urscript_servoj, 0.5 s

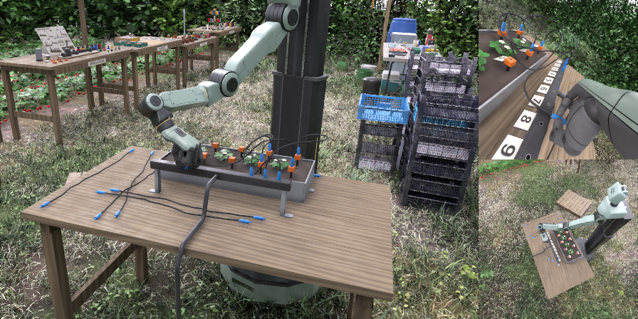R joints 9 48 42 37 -105 -109, 686 21 897, -2 5 -100, -26 96 5, 0, tips 23 43 128, 25 66 131, 8 54 75, -13 52 67. Torso joints 685. Base. Camera 1693 988 1507, -75 -55 -38, -60 80 3
servoj([0.1559, 0.8389, 0.7357, 0.6523, -1.8410, -1.8963])
rq_move(255)
set_thumb([0.023, 0.043, 0.128])
set_index([0.025, 0.066, 0.131])
set_middle([0.008, 0.054, 0.075])
set_ring([-0.013, 0.052, 0.067])
set_torso([0.685])
set_base([0.000, 0.000, 0.0000])

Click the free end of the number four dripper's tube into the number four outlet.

servoj([0.1576, 0.8709, 0.6343, 0.6415, -1.7878, -1.9399])
rq_move(254)
set_thumb([0.024, 0.050, 0.126])
set_index([0.027, 0.055, 0.123])
set_base([0.000, 0.000, -0.0004])
